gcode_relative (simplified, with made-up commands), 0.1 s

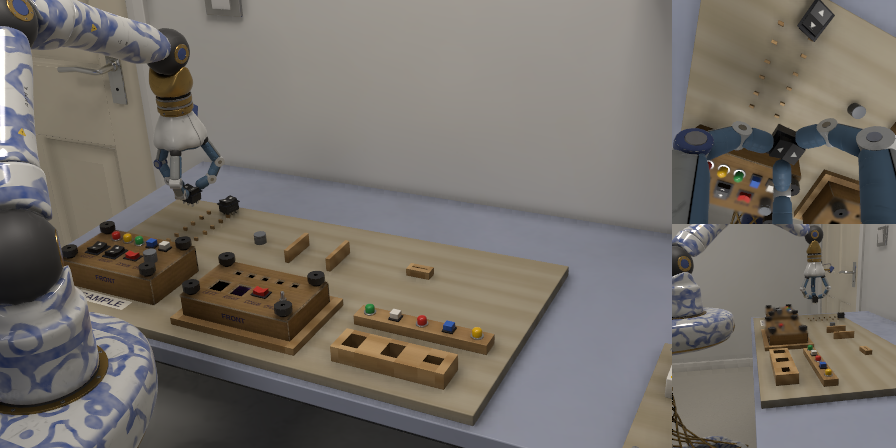R 566 154 118, 2 1 -100, -11 -99 -1, 27, tips 0 -20 131, 20 9 132, -20 10 133. Base. Camera -592 -832 766, 77 46 -44, 48 -87 -7

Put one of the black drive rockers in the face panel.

G91 G1 X-16.8 Y-16.5 Z0.2 A-0.6 B-0.2 C8.9 S11.9
